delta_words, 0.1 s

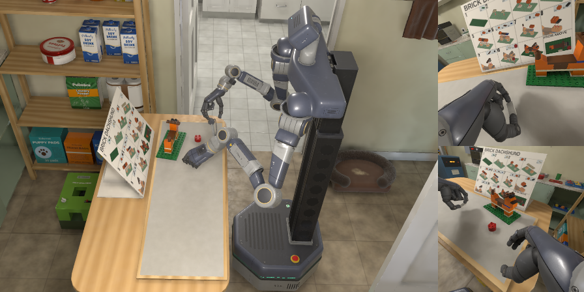R 28 1331 1671, 11 87 -48, -98 0 -22, 42, tips 15 18 124, 24 75 125, 6 75 125, -10 40 66, -22 39 59. L -53 1353 1373, -11 95 30, 93 0 36, 16, tips 17 -25 107, 18 -67 108, 6 -45 64, -10 -42 57, -22 -42 52. Base. Camera 2253, 3 67 74, 100 -4 0

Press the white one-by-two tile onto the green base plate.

R right 0 close 1t500500500i500500500m500500500r500500500l500500500 L left 13 down 3 away 30 tipnear 1 ccw 15 close 15t500497498i500505499m500500500r500500500l500500500 B500500500
